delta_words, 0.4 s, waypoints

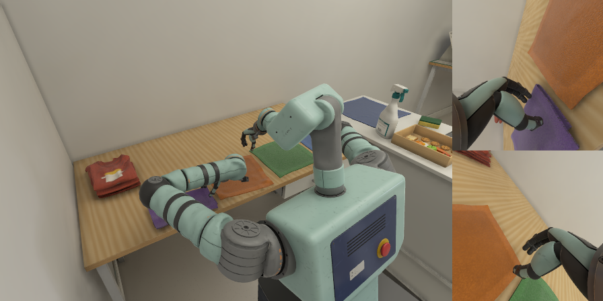R 75 642 1008, -4 100 4, -63 -6 78, 33, tips 13 16 105, 18 62 106, 4 62 105. L -101 699 787, -41 90 -15, 48 7 -87, 41, tips 13 -13 104, 18 -66 105, 3 -67 105. Base. Camera 1523, -2 55 84, 100 4 0

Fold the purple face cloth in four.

R right 0 open 1t500499500i500500500m500499500 L left 1 down 19 away 1 tipaway 0 open 1t500500500i500500500m500500500 B500500500
